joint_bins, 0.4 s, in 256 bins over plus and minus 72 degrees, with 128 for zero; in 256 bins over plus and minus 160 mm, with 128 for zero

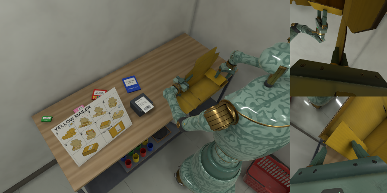R joints 41 49 -50 102 93 -96 91, 451 -251 876, 8 21 -97, 37 90 22, 80. L joints 28 6 -21 63 142 -76 -84, 515 -2 953, 22 -96 20, 97 22 2, 2. Torso joints 376. Base. Camera -220 761 2057, 52 -28 -80, -46 -89 1

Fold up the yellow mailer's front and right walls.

127 130 125 136 121 126 162 217 128 128 128 128 128 128 128 0 128 128 128 128
